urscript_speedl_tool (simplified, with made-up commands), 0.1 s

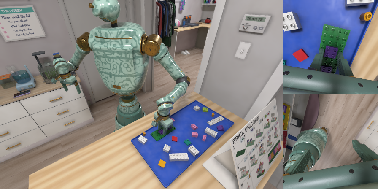R -538 538 796, 1 100 3, -95 0 32, 110. L 105 657 509, 0 100 0, -57 0 82, 35. Base. Camera 686, -2 60 80, 100 3 0

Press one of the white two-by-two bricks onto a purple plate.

right: speedl(in_tool([0.000, 0.000, 0.000, 0.00, 0.00, 0.00]), a=5)
right: rq_move(0)
left: speedl(in_tool([-0.038, 0.003, -0.055, 0.00, 0.00, 0.00]), a=5)
left: rq_move(173)
set_base([0.000, 0.000, 0.00])
